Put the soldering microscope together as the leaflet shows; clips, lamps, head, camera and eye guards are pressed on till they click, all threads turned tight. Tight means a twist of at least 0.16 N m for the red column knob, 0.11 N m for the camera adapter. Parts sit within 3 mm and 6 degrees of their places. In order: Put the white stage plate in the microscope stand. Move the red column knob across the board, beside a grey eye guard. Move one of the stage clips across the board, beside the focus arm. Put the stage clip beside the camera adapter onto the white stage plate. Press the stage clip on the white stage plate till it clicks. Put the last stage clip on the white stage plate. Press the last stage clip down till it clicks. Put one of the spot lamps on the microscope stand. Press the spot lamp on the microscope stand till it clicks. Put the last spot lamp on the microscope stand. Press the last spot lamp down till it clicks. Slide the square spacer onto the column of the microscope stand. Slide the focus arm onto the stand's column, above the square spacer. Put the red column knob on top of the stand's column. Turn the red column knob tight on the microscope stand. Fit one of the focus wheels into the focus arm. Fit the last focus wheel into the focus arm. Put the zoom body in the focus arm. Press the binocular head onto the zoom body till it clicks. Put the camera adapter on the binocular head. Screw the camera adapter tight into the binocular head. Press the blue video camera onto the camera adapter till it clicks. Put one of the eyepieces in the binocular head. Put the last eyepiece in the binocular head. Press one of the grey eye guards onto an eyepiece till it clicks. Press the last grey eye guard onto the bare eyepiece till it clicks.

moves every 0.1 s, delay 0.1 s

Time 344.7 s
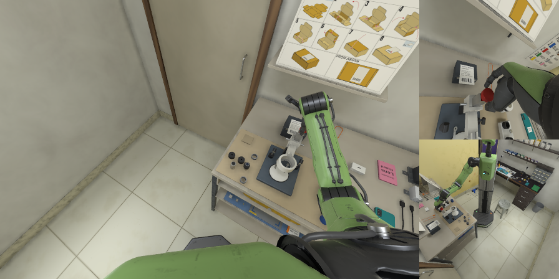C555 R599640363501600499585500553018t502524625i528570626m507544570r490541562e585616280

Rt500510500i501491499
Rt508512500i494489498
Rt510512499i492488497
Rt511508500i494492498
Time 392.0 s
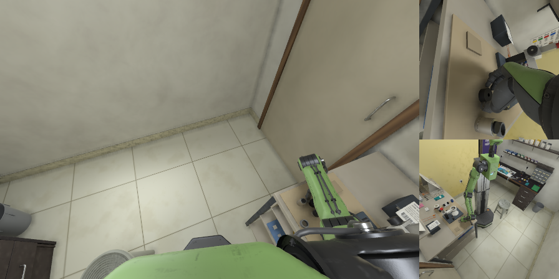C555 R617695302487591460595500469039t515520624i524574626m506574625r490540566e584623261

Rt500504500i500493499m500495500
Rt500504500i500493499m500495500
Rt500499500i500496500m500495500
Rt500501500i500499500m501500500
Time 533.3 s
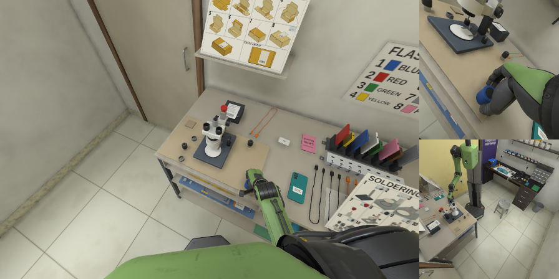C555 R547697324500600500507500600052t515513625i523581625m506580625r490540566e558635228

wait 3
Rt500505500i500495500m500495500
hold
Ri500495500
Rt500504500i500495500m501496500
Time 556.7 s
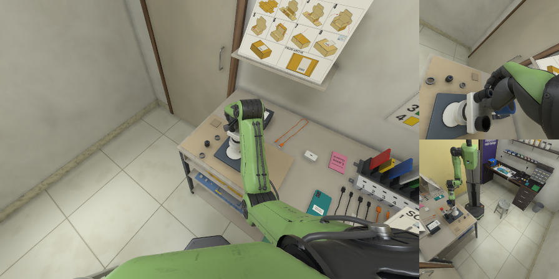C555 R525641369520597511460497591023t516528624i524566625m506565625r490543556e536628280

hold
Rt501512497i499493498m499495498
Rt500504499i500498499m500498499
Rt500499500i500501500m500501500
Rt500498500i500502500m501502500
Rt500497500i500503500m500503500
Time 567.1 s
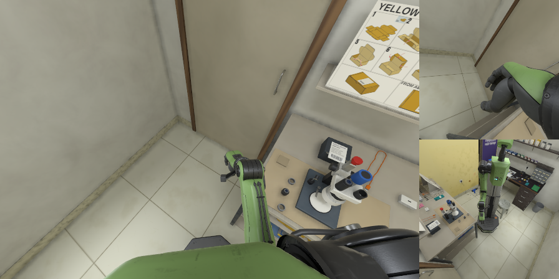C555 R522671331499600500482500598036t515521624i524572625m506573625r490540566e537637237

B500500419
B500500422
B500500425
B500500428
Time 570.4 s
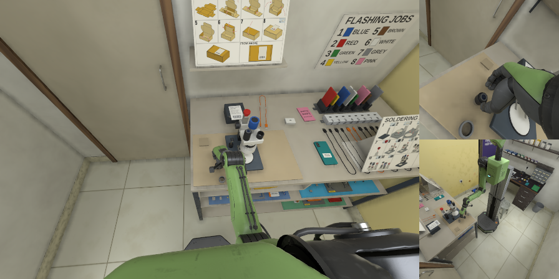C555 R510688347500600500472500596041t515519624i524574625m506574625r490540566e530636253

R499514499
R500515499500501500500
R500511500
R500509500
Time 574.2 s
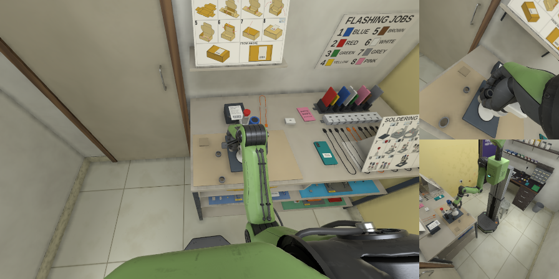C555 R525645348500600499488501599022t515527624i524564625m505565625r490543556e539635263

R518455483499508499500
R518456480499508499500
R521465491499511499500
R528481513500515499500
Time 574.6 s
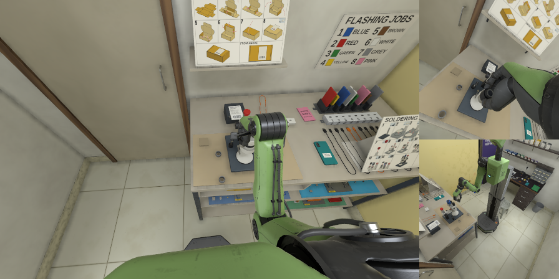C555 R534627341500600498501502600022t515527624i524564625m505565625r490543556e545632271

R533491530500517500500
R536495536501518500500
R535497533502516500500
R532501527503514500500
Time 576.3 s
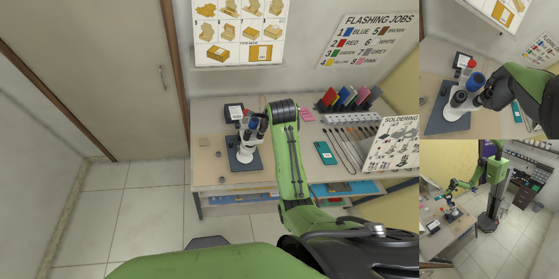C555 R554635360501600502532498595022t514527624i524564625m505565625r490543556e561628276

R499504500
R499504501
R499504500500499500500
R500505500
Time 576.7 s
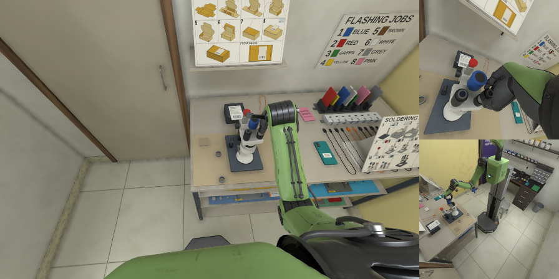C555 R554636360501600502531498595022t514527624i524564625m505565625r490543556e561628275

R500505500
R500504500
R500505500
R500505500
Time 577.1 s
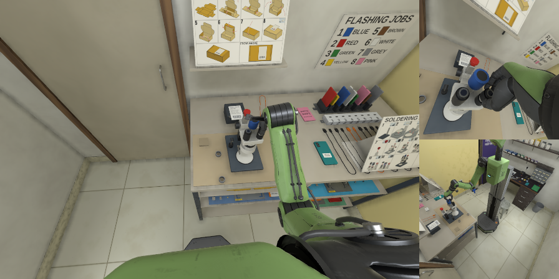C555 R554638360501600502530498595022t514527624i524564625m505565625r490543556e561629274

R500505500
R500504500500499500500
R499503499
hold
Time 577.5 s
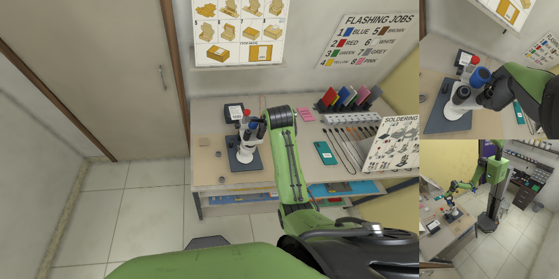C555 R554640360501600502530498595022t514527624i524564625m505565625r490543556e561629273

R500500500
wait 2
R500501500t501509498i499496499m501495498
Rt500501500i500500501m500499500
Rt500499500i500502500m500502500
Rt500497500i500503500m499503500
Rt500496500i500504499m500504500
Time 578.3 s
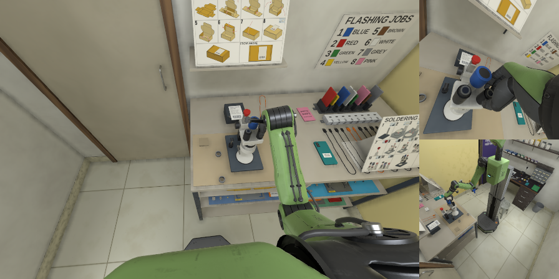C555 R554641360501600502530498595026t514525624i524566626m506566626r490543556e561629273

Rt500495500i500506500m500506500r500499502
Rt501497500r500498506
Rm501503500r500497507
Rr500498506
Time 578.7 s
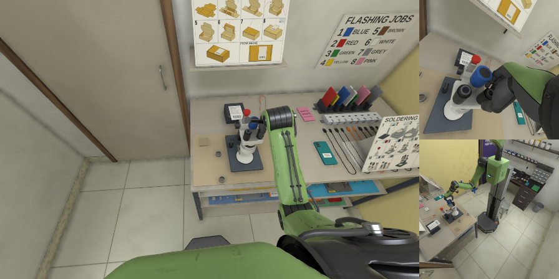C555 R554641360501600501530498595036t514521624i524572625m505572626r490541559e561629273

Rr500500505
Rr500500503
hold
Rr500500501
hold
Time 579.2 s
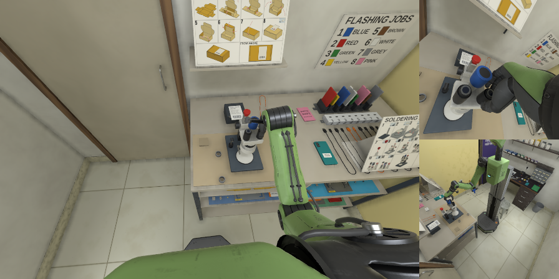C555 R554641360501600502530498595037t515521624i524572625m506573626r490540566e561629273

hold
R501492499501500500500
R503485497502501499500
R508482491504501497500
R513483484506500495500
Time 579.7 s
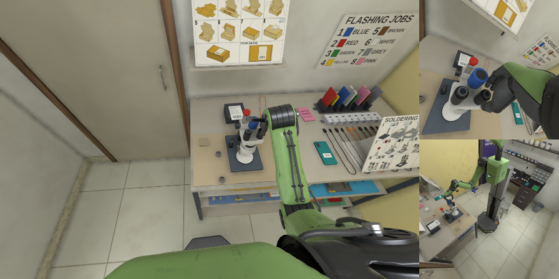C555 R556636358503600505530494595037t515521624i524572625m506573626r490540566e564629272

R515489476509497493500
R512497472510494493500
R500507471509491495500
R487515474507488498500
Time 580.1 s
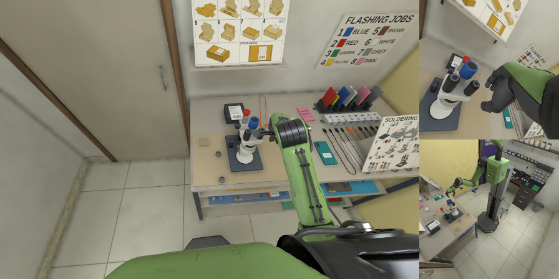C555 R560633349511598518523480595037t515521624i524572625m506573626r490540566e572629262

R476523478505488501500
R471527481504489503500
R470529481503490504500
R470528479504491505500
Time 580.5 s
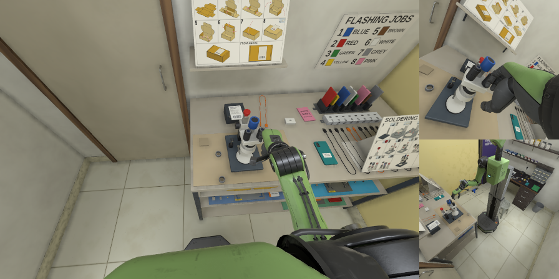C555 R551643340505596527507473596037t515521624i524572625m506573626r490540566e572632242

R473524479504493505500
R476520480504494504500
R480515483503496503500
R485511486502498503500
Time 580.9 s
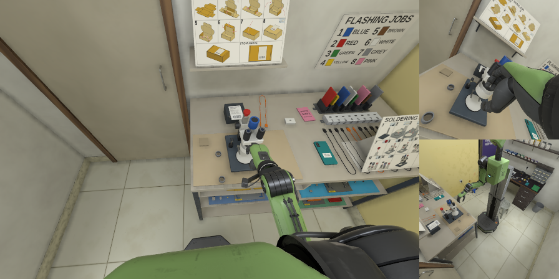C555 R540653332496595532499468595037t515521624i524572625m506573626r490540566e562633226

R492506491501499502500
hold
R499500500
hold
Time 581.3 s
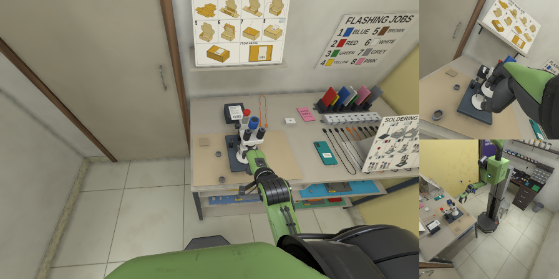C555 R537655329494594533498467594037t515521624i524572625m506573626r490540566e558633220

hold
R499500500 B500500511
B500500528
R499500500 B500500544
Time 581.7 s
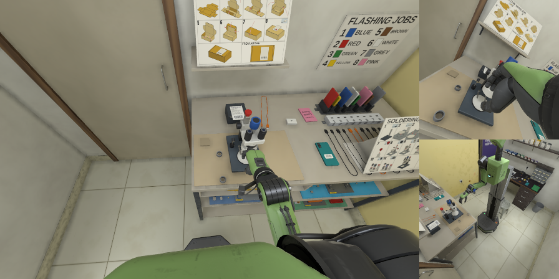C555 R536655329494594533498467594037t515521624i524572625m506573626r490540566e558633220

R498500501 B500500549
B500500543
B500500526
R501500499
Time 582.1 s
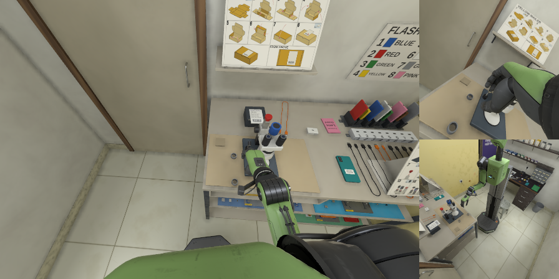C555 R536655329494594533498467594037t515521624i524572625m506573626r490540566e558633220

R502500498501500500500
R501500499
hold
hold
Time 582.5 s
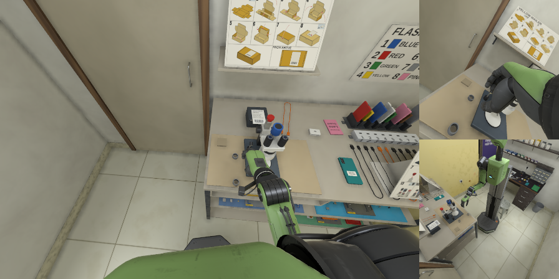C555 R536655329494594534498466594037t515521624i524572625m506573626r490540566e558633220

hold
hold
hold
R501506505499500500500t500497500i500503500m500503500
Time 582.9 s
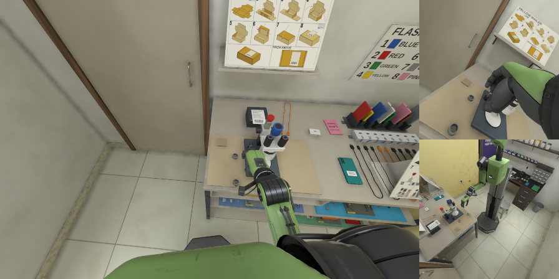C555 R536655329494594534498466594037t515521624i524572625m506573626r490540566e558633220

R501513512497501499500
R502520519496501499500t500498500
R502525524495501498500
R502530529493501498500
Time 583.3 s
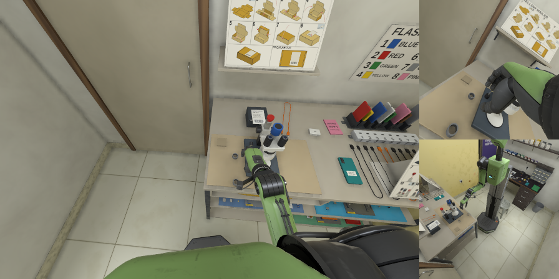C555 R537663336496596529499471596042t515518624i524575626m506576626r490540566e555635228

R502533533492502498500
R501534536491501498500
R498533538490501498500
R496531538490501499500
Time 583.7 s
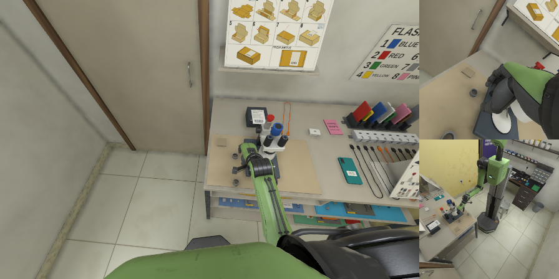C555 R537678351499599515500485599042t515519624i524575626m506576626r490540566e550637247

R495529535490500499500
R495526527492499499500
R495523519494499500500
R497519511496500500500
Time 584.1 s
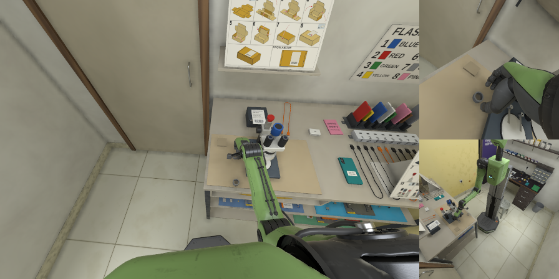C555 R535689362500600503499497600042t515519624i524575626m506576626r490540566e546635262

R498515506498500500500
R499508502
hold
R500500500500500500500
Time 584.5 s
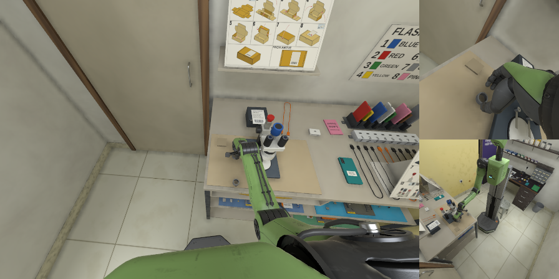C555 R534694364500600500499500600042t515519624i524575626m506576626r490540566e544633268

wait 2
R500507500
R500514501500499500500
R500515501
R500512500
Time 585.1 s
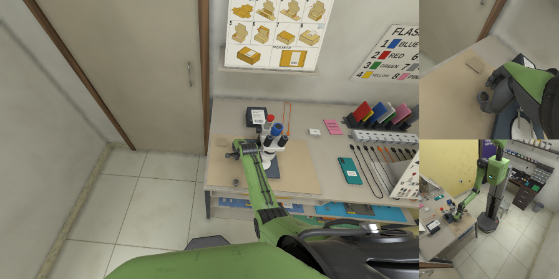C555 R534697364500600500499500600042t515518624i524575626m506576626r490540566e544633269

R500509500
R500506500
hold
R500501500
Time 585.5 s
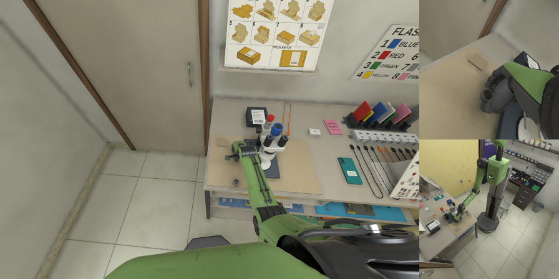C555 R534701365500600500498500600042t515518624i524575626m506576626r490540566e544633270

hold
hold
Rt500505500i500495500m500495500
Rt500506500
Ri500494500m500494500
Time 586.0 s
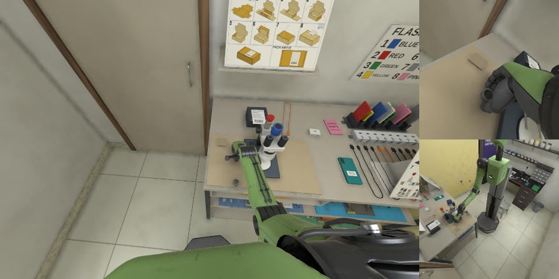C555 R534702365500600500498500600035t515522624i524572626m506572626r490540566e544633270

Rt500504500i500494500m500494500
Rt500504500i500494500m500494500
Rt500504500i500494500m500494500
Rt500501500i500499500m500499500
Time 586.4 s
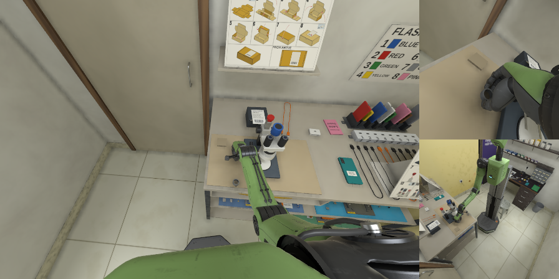C555 R534701365500600500498500600027t515525625i524566626m506567626r490540566e544633270

Rt501511497i499495498m500495497r500500499
Rt502522493i498490496m499490495r500500497
Rt503529490i498486495m499486494
Rr500500497
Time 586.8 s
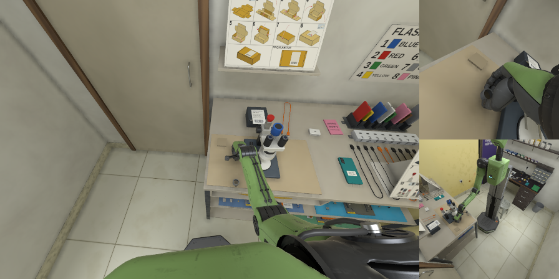C555 R534702365500600500498500600024t515527624i524565625m506566625r490540564e544633270

Ri498486496r500500497
hold
Rr500500497
hold
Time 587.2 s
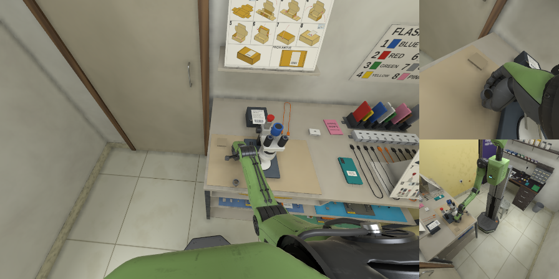C555 R534702365500600500498500600023t515527624i525565625m506566625r490540560e544633270

R500499500r500501497
R500495500
R500489500
R500481501r500501498
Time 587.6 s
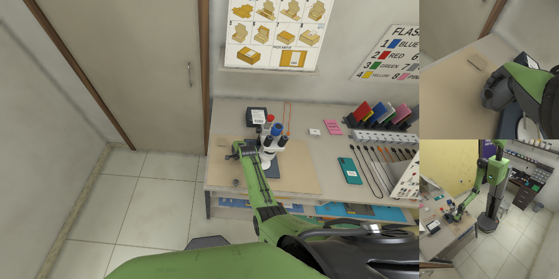C555 R534700365500600500498500600023t515527624i525565625m506566625r490541558e544633270

R500474501500500500500
R500467500499501500500
R501461500
R504455502500502500500
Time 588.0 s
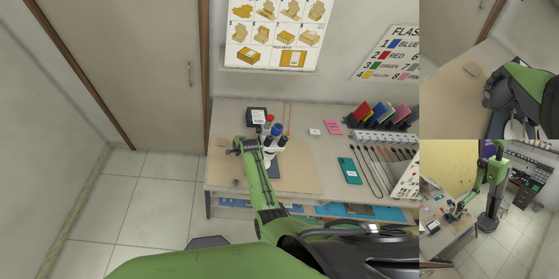C555 R534688365500600500499500600023t515527624i525565625m506566625r490542556e544633268

R507452502500503500500
R512452503499505500500
R516454504498506499500
R518454503499507499500
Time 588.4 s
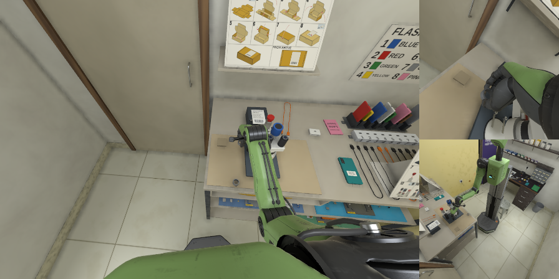C555 R538667366500600499505501600023t515527624i525565625m506566625r490542556e547633270

R518454501499508499500
R518454497499509499500
R518454494499509499500
R518454491499509499500
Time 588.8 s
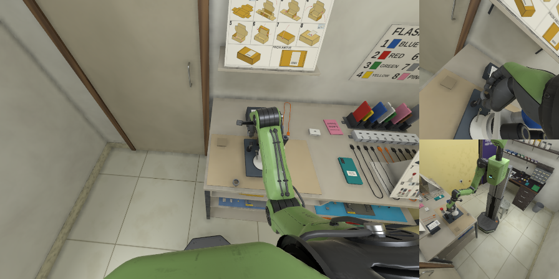C555 R546647365501600498517501598023t515527624i525565625m506566625r490542556e553630276

R517455489499510499500
R518457485500511500500
R520462482500513500500
R525474482500514500500
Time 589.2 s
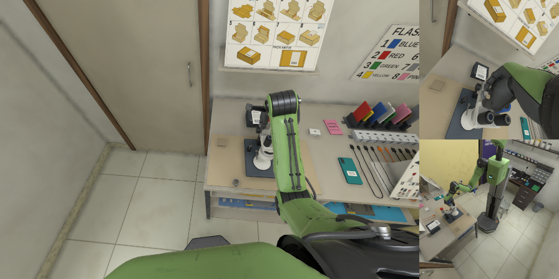C555 R554628360501600498533501594023t515527624i525565625m506566625r490542556e560626281

R528486484501516500500i497485495r500501500
R530496486502517500500
R530501487502517500500
R528506489501516500500
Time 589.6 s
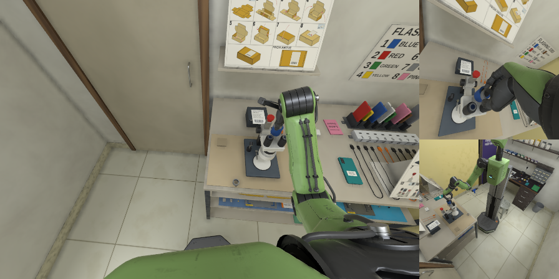C555 R567623352501600501558499582023t515527624i524565625m506565625r490543556e573622279

R524510491501514500500
R516518494501509500500
R508523497500504500500
R503520498499501500500
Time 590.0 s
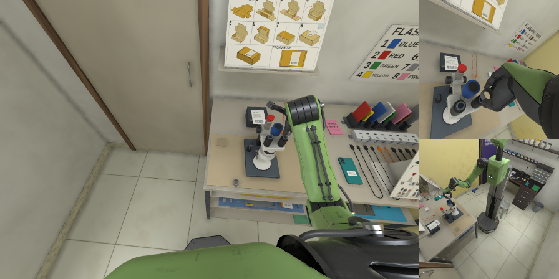C555 R574629350501600502569498573023t515527624i524565625m506565625r490543556e578622274

R501514499
R500508500
R500503500500500500500
hold
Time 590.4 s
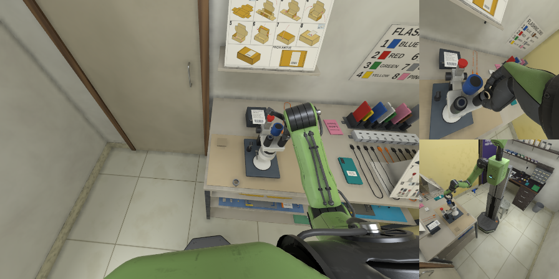C555 R575634350500600501569499573023t515527624i524565625m506565625r490543556e579623270

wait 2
R499500500
R499501501501501501500
hold
R500502500
R500504500
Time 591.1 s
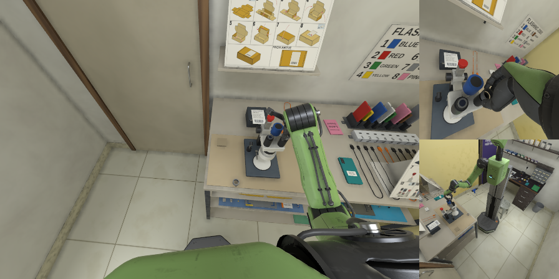C555 R575634350500600502569499572023t515527624i524565625m506565625r490543556e579624270

R500504500t502527490m500488496
R500504500
R500504500500499500500
hold
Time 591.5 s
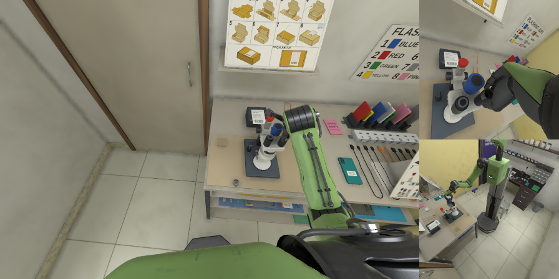C555 R575636350499600502569499572023t514527624i524565625m506566625r490543556e579624269

hold
hold
R500502500
R500504500
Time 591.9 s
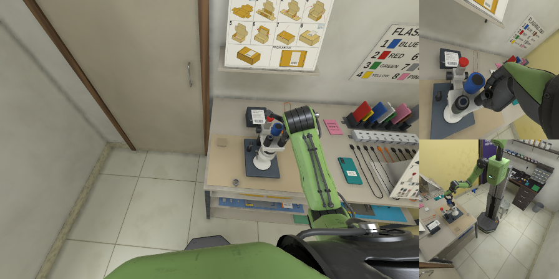C555 R575637350500600502569499573023t513528624i524565625m506566626r490543556e579624269

R500506500500499500500
R500507500
R500509500t505526491m500486495
R500511500
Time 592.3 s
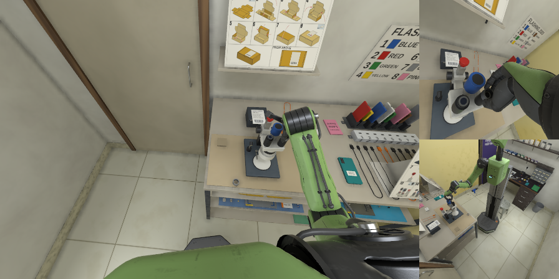C554 R575637350500600503568498573023t513528624i524565625m506566625r490543556e579624269

R500512500499499500500
R500513500
R500514500
R500515500498500501500
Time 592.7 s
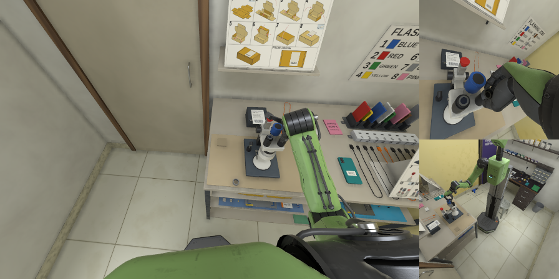C554 R575638351500600503567497574023t514528624i524565625m506566625r490543556e579625268

R500514500
hold
Ri498487496m500486495
hold
R500501502500500500500
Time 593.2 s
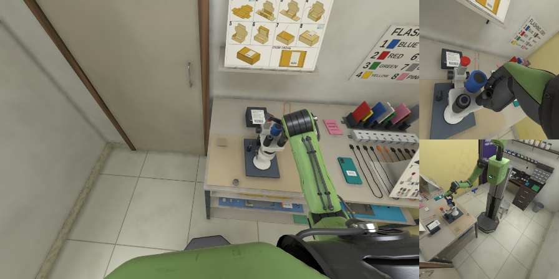C554 R575639351500600503567498574023t515528624i524564625m506566625r490543556e579625268

hold
hold
hold
hold
